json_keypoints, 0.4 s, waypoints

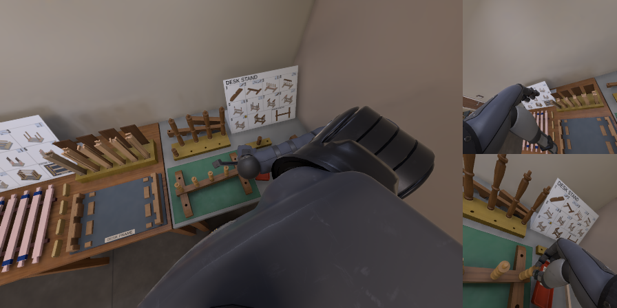R 316 -286 135, 3 -3 -100, 73 -69 4, 0, tips 15 37 124, 16 57 125, 7 45 62, -10 42 56, -22 42 51. L 561 218 615, 0 0 -100, -100 0 0, 96, tips 15 12 123, 21 -106 124, 4 -106 125, -13 -107 122, -28 -104 102. Base. Head -41 62. Camera 99 -41 800, 36 -31 -88, -65 -76 0
{"right": {"points": [312.2, -282.4, 255.1, 309.0, -279.2, 134.8, 323.5, -292.9, 135.7], "thumb": [14.6, 37.4, 124.2], "index": [15.9, 57.0, 125.4], "middle": [6.8, 45.2, 62.4], "ring": [-10.5, 42.4, 55.9], "little": [-21.8, 41.5, 51.2]}, "left": {"points": [561.4, 218.6, 735.4, 503.4, 218.4, 615.4, 619.4, 218.5, 615.4], "thumb": [15.1, 12.0, 123.1], "index": [21.1, -105.7, 124.2], "middle": [4.0, -106.2, 125.3], "ring": [-12.5, -106.9, 121.5], "little": [-28.1, -104.4, 102.2]}, "base": [0.0, 0.0, 0.000], "head": [-0.710, 1.074]}

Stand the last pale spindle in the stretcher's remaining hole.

{"right": {"points": [313.0, -283.3, 256.6, 307.5, -278.5, 136.2, 324.9, -295.0, 137.1], "thumb": [14.5, 33.2, 124.2], "index": [15.8, 60.7, 125.3], "middle": [6.8, 45.3, 62.4], "ring": [-10.7, 42.7, 55.5], "little": [-21.4, 41.5, 51.2]}, "left": {"points": [561.8, 217.9, 735.9, 503.8, 217.8, 615.9, 619.8, 217.8, 615.8]}, "head": [-0.708, 1.073]}
